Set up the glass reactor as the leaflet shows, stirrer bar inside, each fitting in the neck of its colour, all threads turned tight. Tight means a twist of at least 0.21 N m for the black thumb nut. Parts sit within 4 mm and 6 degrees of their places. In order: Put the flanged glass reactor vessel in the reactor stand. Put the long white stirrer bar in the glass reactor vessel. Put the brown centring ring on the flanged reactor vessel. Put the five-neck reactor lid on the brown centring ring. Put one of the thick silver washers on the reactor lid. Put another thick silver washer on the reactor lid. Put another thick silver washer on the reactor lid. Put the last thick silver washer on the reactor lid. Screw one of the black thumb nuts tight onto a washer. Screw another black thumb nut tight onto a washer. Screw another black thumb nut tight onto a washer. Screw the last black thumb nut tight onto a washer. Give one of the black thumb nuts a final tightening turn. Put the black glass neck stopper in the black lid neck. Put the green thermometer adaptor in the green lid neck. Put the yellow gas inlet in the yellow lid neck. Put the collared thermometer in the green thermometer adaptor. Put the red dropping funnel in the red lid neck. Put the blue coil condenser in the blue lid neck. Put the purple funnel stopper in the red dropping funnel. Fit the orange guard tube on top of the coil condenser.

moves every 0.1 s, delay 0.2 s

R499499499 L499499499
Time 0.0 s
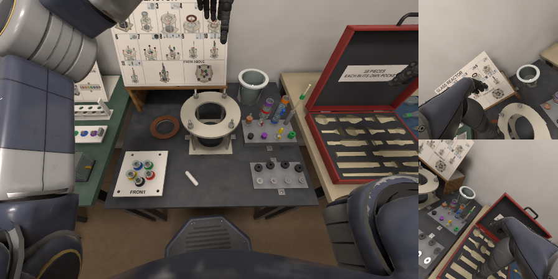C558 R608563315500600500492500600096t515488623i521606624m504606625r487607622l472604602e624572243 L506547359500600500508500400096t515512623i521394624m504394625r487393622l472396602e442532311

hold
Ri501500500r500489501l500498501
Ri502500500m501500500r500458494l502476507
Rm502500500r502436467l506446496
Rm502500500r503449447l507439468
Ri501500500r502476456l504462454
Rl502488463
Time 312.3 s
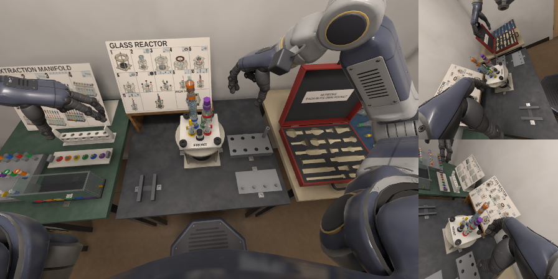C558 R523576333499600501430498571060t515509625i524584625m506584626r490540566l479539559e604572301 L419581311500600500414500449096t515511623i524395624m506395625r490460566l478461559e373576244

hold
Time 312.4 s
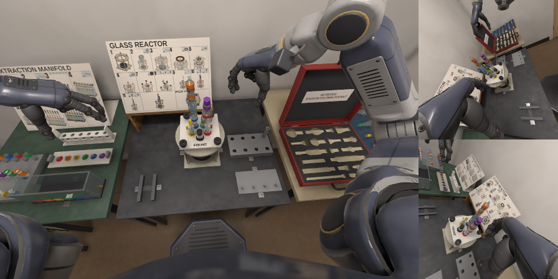C558 R524576333499600501430498571060t515509625i524584625m506584626r490540566l479539559e604572301 L419581311500600500414500449096t515511623i524395624m506395625r490460566l478461559e373576244

done
